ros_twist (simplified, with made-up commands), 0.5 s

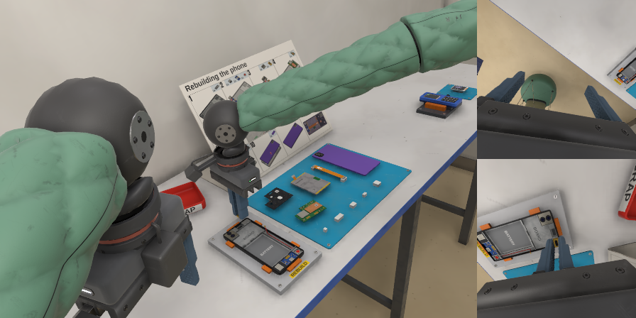R 836 -495 52, 0 0 -100, 90 -44 0, 9. L 730 -107 243, 0 0 -100, 0 -100 0, 110. Camera 516 69 569, 41 -75 -51, -91 -40 -13

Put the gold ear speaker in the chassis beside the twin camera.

right_twist: {linear: {x: 0.003, y: 0.019, z: -0.026}, angular: {x: 0.00, y: 0.00, z: 0.10}}
right_gripper: {position: 0.007}
left_twist: {linear: {x: 0.000, y: 0.000, z: 0.000}, angular: {x: 0.00, y: 0.00, z: 0.00}}
left_gripper: {position: 0.110}
